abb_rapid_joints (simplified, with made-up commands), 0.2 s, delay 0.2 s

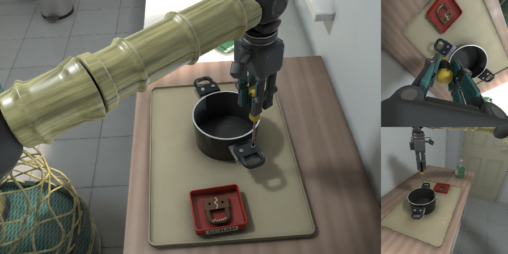R joints 123 20 68 72 121 91 0, 857 -47 233, 2 0 -100, -72 69 -1, 27. Torso joints 434. Camera 845 -688 836, -13 67 -73, 99 14 -5
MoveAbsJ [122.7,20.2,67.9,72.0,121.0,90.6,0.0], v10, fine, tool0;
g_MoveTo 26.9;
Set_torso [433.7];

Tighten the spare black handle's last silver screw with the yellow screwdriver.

MoveAbsJ [126.2,17.9,60.6,71.0,127.2,87.7,47.4], v150, fine, tool0;
g_MoveTo 17.5;
